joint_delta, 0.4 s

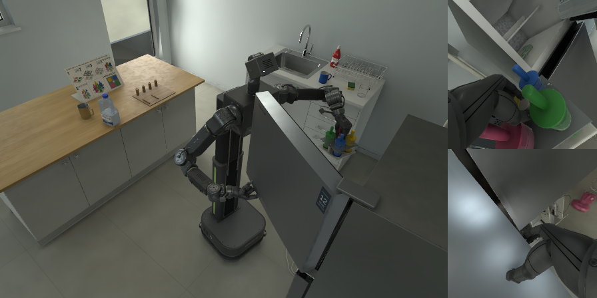R joints -25 39 22 113 137 -52 84, 418 -293 1229, 37 63 68, 54 45 -72, 60, tips 13 3 105, 20 75 105, 5 75 105, -8 34 55, -18 33 50. L joints 80 61 -55 124 66 -81 45, 505 199 1344, 18 -5 -98, -95 24 -18, 10, tips 13 -23 104, 13 -55 105, 5 -38 53, -9 -36 47, -18 -35 43. Torso joints 927. Base. Camera 1016 -1026 2287, -56 49 -66, 63 77 4

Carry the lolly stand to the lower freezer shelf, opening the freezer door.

R491502525476526461485500i500500500 L675439306515484489666490t501487496i501510497
